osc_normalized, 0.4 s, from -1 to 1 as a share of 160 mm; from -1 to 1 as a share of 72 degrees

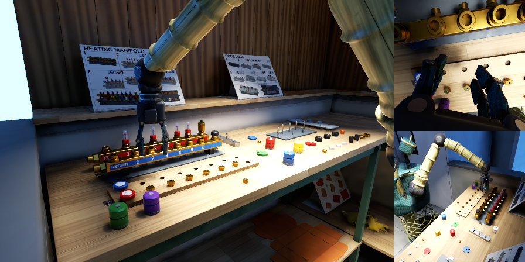R 732 -399 988, -1 0 -100, -98 -22 1, 58. Base. Camera 555 281 1218, 6 -97 -25, -100 -6 0

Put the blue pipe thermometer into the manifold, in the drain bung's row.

[0.255, 0.346, -0.167, -0.001, 0.003, 0.222, -0.03, 0.000, 0.000, 0.000]
